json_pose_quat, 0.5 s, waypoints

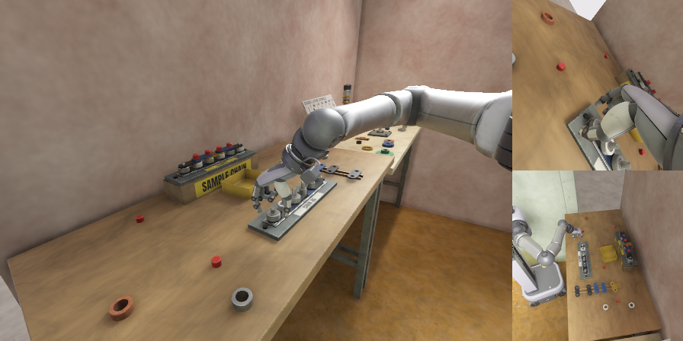R 448 -157 74, -1 0 -100, 100 0 -1, 29, tips 12 10 104, 12 68 105, 5 37 62, -8 33 55. Base. Camera 288 235 340, 40 -83 -38, -91 -41 -6
{"arm": {"position": [0.448, -0.157, 0.074], "rotation": [0.001, -0.707, -0.708, 0.003], "gripper": 0.029, "thumb": [0.012, 0.010, 0.104], "index": [0.012, 0.068, 0.105], "middle": [0.005, 0.037, 0.062], "ring": [-0.008, 0.033, 0.055]}, "base": [0.000, 0.000, 0.000]}

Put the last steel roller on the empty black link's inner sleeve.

{"arm": {"position": [0.442, -0.030, 0.071], "rotation": [0.001, -0.706, -0.708, 0.002], "gripper": 0.030, "thumb": [0.012, 0.011, 0.104]}}
